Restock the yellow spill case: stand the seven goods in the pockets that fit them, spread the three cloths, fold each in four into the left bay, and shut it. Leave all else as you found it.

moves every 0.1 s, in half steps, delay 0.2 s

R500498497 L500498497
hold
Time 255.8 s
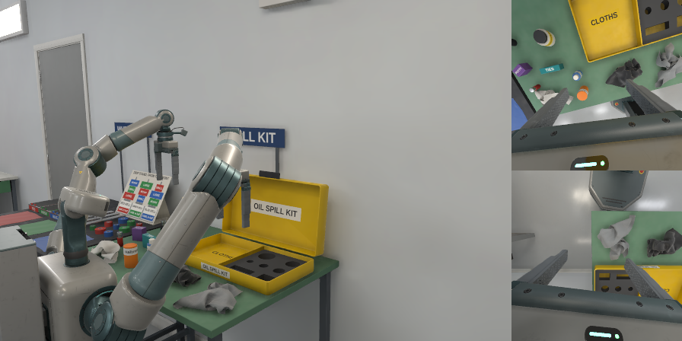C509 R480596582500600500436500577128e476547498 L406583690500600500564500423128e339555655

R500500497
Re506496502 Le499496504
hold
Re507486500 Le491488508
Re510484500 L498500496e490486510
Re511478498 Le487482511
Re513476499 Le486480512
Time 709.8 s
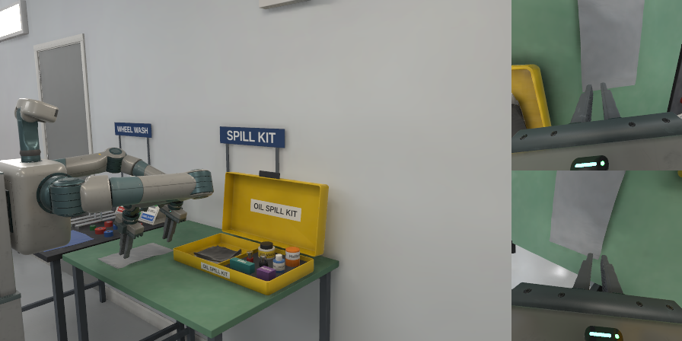C509 R358659681474594522580534450018e446571627 L392660732472594517421467552018e333564737

R508470509501462486500 L431470536489462492500e418484551
R510470510501462486500 L431470536489462492500
R510470510502462487500e485454514 L431470536489460492500
R510472510502464487500e485458514 L435472534489460492500
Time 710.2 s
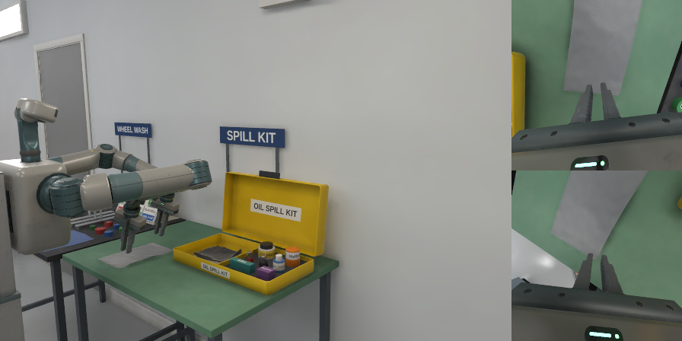C509 R360655683477596518591528468018e444563630 L381655739474597505410474535018e319560747

R511474513504464488503e487464511 L437474528489462492503
R512482514503464490500 L443480520489462492500
R513488517504464491500 L447488511489462492504
R515498521506464492500 L454498501490462490500
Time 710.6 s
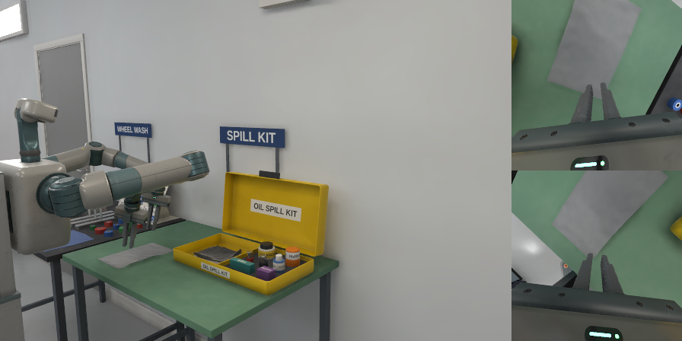C509 R362650685481597514597521488021e442556632 L370651745480598494403481515020e303558755

R515504526508466493505 L462506492490462490504
R516510529508466493500 L465510484491462488500e433512517
R516514529509466494504 L468514479491462488504e432510515
R516516529509466494500 L468516479491462488500
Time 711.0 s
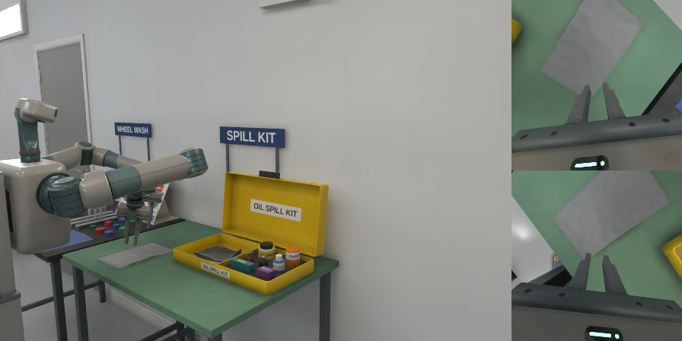C509 R364650688483598513598516509026e441554633 L362650746487598484401486495028e289559760

R516516529508466496503 L468516479489462487504
R516516529508466496500 L468516479489464487500
R517516530508466496503 L468516479489464487503
R516516532511466496500e498514506 L468516479488462489500
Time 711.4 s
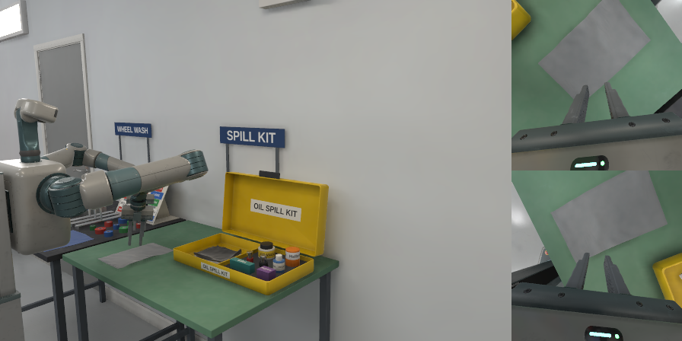C509 R367652694483597514595512529033e440556634 L357652743498597478404492474036e277560762

R517516530511466496503 L469516477488462489504
R516516529511466496500 L468514479491462488500
R516516529508466496504 L470514480491462488504
R516516529508466496500 L470514480491462488500e431516496
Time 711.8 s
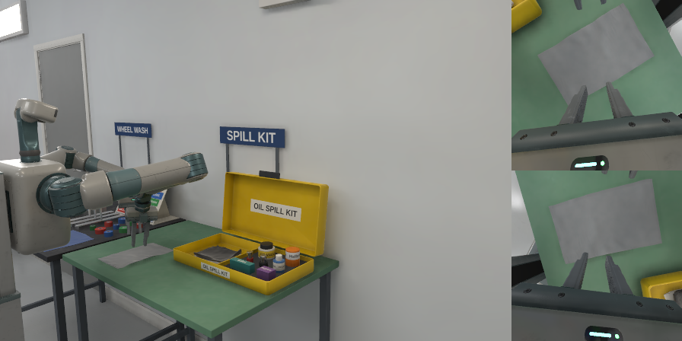C509 R370655699482597516588508548039e440559635 L352655740510596473411496454043e264564763

R516514529508466496500 L471516481491464488500e432516495
R514514525508470496500 L473514483491468488500e440516493
R512510521508474496503 L476510485493472490503
R508508516507480498500 L482508487495480494500
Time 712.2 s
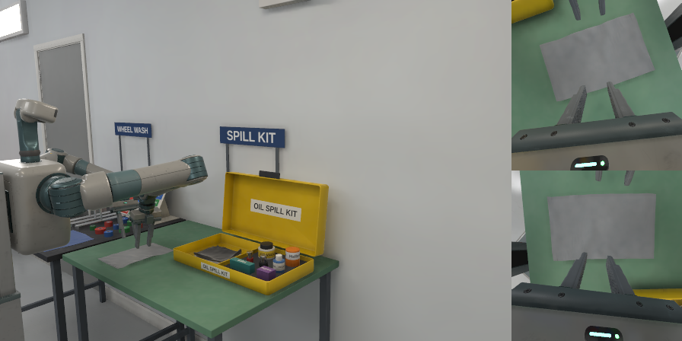C509 R372658704481597516577504564043e440562636 L347658738522593472423499436047e252566763

R507506510504486498500 L489504492496486495500
hold
L498500496
hold
